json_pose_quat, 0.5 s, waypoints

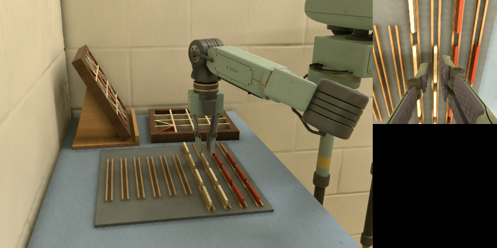R 567 -65 884, 0 0 -100, -98 18 0, 18. Base. Camera 956 851 1281, -33 -89 -32, -94 34 0
{"arm": {"position": [0.567, -0.065, 0.884], "rotation": [0.001, -0.640, 0.768, 0.000], "gripper": 0.018}, "base": [0.000, 0.000, 0.000]}

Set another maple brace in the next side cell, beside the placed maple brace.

{"arm": {"position": [0.567, -0.060, 0.876], "rotation": [0.002, -0.639, 0.769, 0.002]}}
